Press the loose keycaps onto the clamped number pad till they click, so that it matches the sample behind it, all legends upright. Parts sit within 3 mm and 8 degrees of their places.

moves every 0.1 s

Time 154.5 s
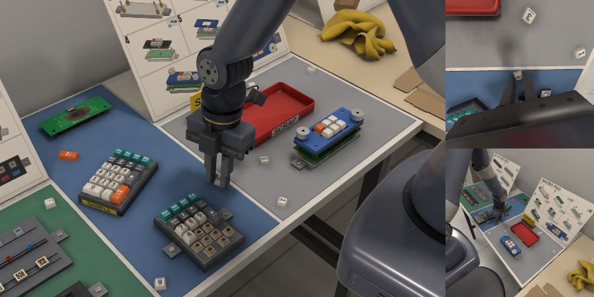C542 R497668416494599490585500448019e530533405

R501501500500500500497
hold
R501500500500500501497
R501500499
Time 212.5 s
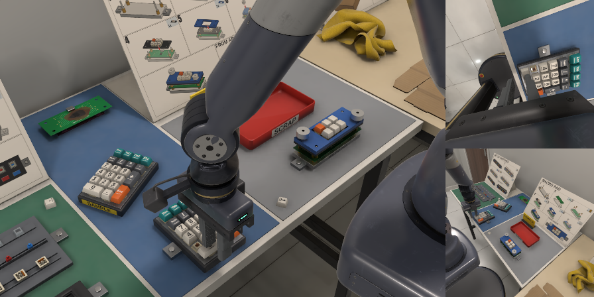C542 R497661372502600498434503575025e530526373

R501510501
R501509501499500500500
R501509501
hold
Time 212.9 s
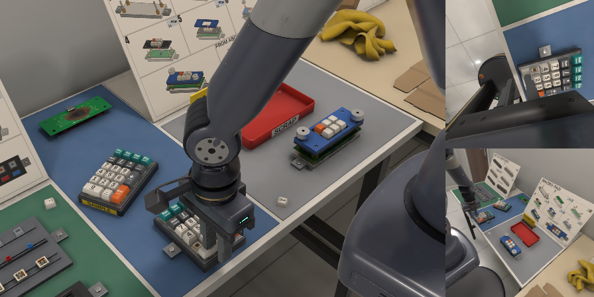C542 R497662373501600498434502575024e529526373

hold
R501502501499500499504
R500496501
R498493502500499499500
R493493505500496499500
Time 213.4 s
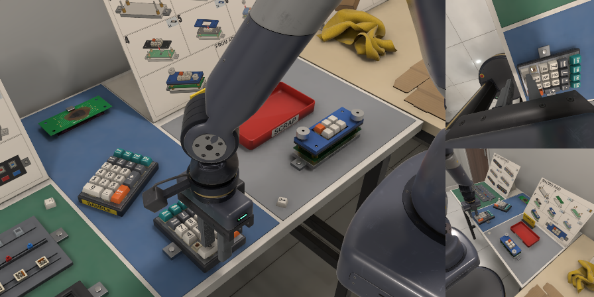C542 R497661373502600498433503574028e530525374

R480491511501489499500
R467489517501483499500
R454490523502476499500
R446494528503472500500
